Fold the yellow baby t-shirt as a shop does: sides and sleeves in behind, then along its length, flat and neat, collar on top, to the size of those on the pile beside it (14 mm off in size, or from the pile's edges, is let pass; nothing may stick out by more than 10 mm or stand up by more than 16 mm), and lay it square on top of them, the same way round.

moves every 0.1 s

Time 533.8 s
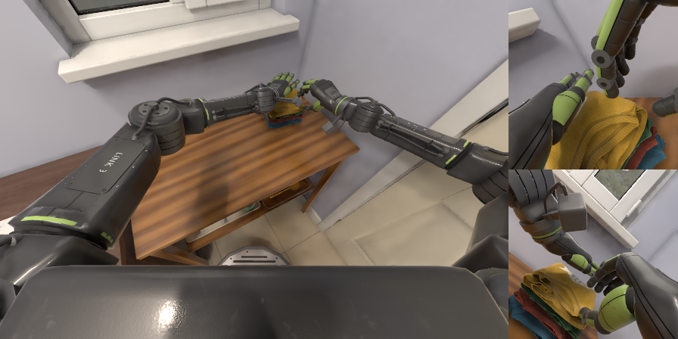C558 R545596379466573559457432559031t514524624i521570625m504570625r487571621l472572609e619566278 L534610396532587538474546415029t555396574i527356597m504347602r482355597l461379588e453562310 E500557

L493511506506509510500e506508498
L493511505505508509500e506509498
L492510504506507508500e503508498
L492508503505507507500e503506499
L494505502503504504500
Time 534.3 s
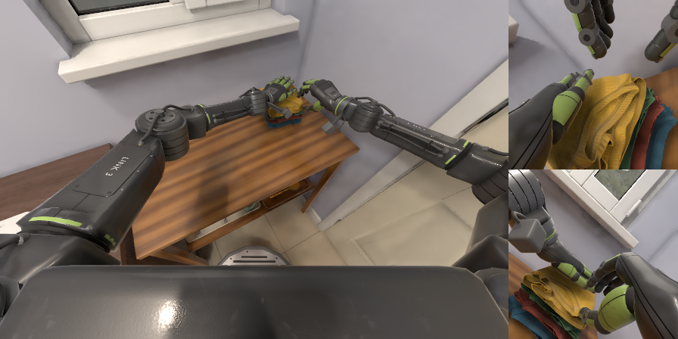C558 R545596379466573559457432559031t514524624i521570625m504570625r487571621l472572609e619566278 L530617400523587543453548426029t555396574i527356597m504347602r482355597l461379588e455566309 E500557

hold
hold
L499498498500500500500
hold
hold
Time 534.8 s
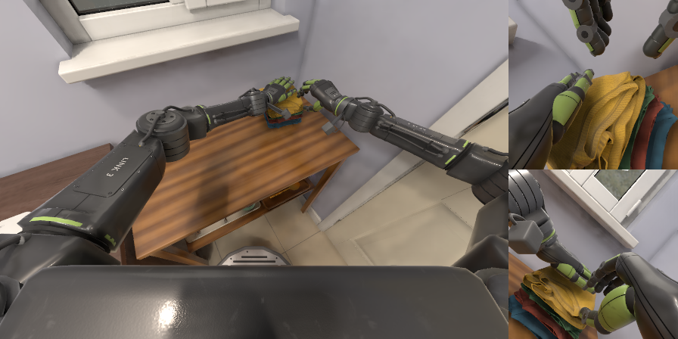C558 R545596379466573559457432559031t514524624i521570625m504570625r487571621l472572609e619566278 L530617400523587543452549427029t555396574i527356597m504347602r482355597l461379588e455566309 E500557

L499501499
L499503499
L499505498e503508498
L499505498e503509497
L498505498e504507498
